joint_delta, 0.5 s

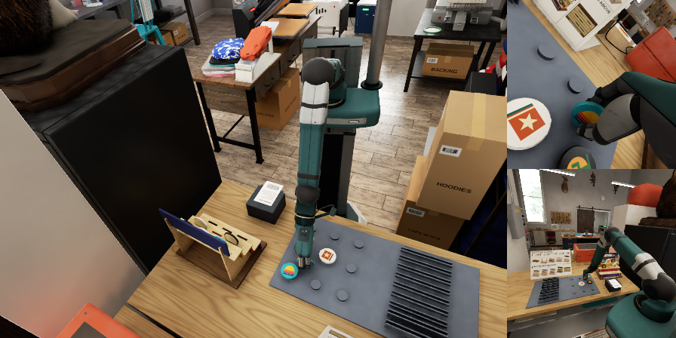R joints 4 56 99 -15 0, 672 -26 916, 5 0 -100, 100 -7 5, 12, tips 16 33 125, 24 61 126, 7 61 126. Torso joints 782. Base. Camera 1194 41 1845, -69 -26 -68, -23 96 -13

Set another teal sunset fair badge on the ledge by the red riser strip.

R498464516521502499t499500500i500499500m500501500 B500500500
